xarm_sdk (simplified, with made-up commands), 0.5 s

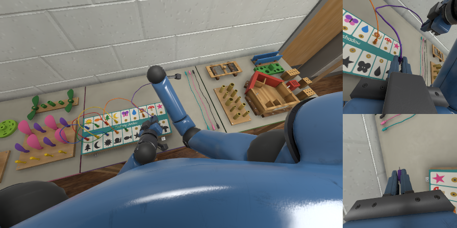R 604 -77 186, 53 -21 -82, -85 -8 -53, 11. L 376 17 185, 82 -19 -54, 10 -88 46, 11. Base. Camera 92 -13 769, 45 -9 -89, -20 -98 0
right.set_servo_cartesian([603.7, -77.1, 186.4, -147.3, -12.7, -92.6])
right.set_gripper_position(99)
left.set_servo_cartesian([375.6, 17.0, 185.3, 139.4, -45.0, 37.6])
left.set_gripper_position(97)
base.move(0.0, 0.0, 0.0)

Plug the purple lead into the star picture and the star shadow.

right.set_servo_cartesian([505.8, -24.8, 166.9, -161.5, 12.1, -97.7])
right.set_gripper_position(0)
left.set_servo_cartesian([384.0, 101.6, 170.9, 153.4, -56.9, 39.1])
left.set_gripper_position(0)
